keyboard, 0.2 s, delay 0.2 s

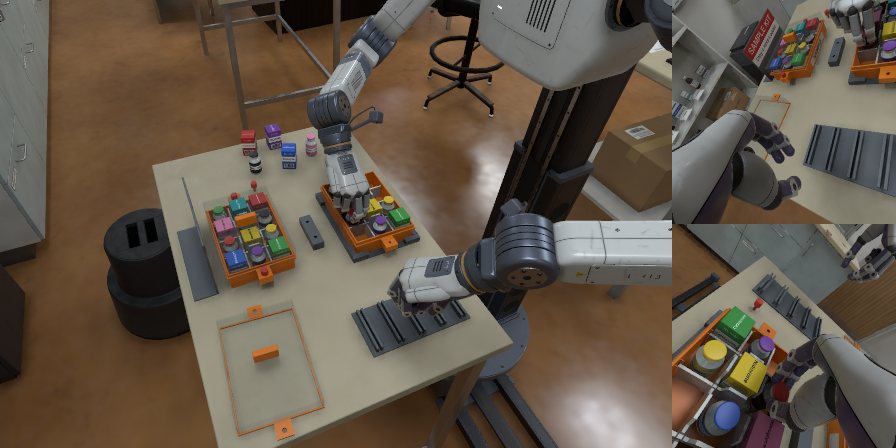R 41 697 702, -2 100 -6, 40 -4 -92, 16, tips 16 29 125, 24 60 125, 6 60 126, -10 43 56, -22 42 51. L 138 608 402, 0 100 0, 93 0 -37, 23, tips 15 -28 124, 24 -66 126, 6 -66 125, -10 -41 66, -21 -39 59. Base. Camera 761, 0 72 69, 100 0 0

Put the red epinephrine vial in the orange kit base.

R> z9 thumb 0 1 0 middle 0 2 0 L> x1
